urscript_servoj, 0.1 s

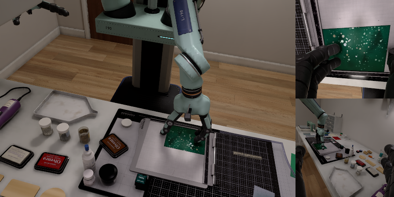R joints 41 22 -2 123 50 90 -100, 539 -302 304, 60 79 -7, 80 -60 11, 152, tips 0 -92 177, 15 90 178, -15 90 178. L joints -20 68 -52 71 6 60 56, 723 332 46, 2 17 -99, 2 -99 -17, 96, tips 0 100 173, 15 -19 178, -15 -19 178. Torso joints 480. Camera 1329 292 690, -75 -15 -65, -25 97 5
servoj([0.7156, 0.3837, -0.0284, 2.1458, 0.8714, 1.5793, -1.7426]) # right
rq_move(0) # right
set_thumb([0.000, -0.092, 0.177]) # right
set_index([0.015, 0.090, 0.178]) # right
set_middle([-0.015, 0.090, 0.178]) # right
servoj([-0.3501, 1.1808, -0.9089, 1.2343, 0.1100, 1.0454, 0.9838]) # left
rq_move(94) # left
set_thumb([0.000, 0.100, 0.173]) # left
set_index([0.015, -0.019, 0.178]) # left
set_middle([-0.015, -0.019, 0.178]) # left
set_torso([0.480])

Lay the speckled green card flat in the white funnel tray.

servoj([-0.3483, 1.1832, -0.9075, 1.2338, 0.1116, 1.0427, 0.9844]) # left
rq_move(93) # left
set_thumb([0.000, 0.101, 0.173]) # left
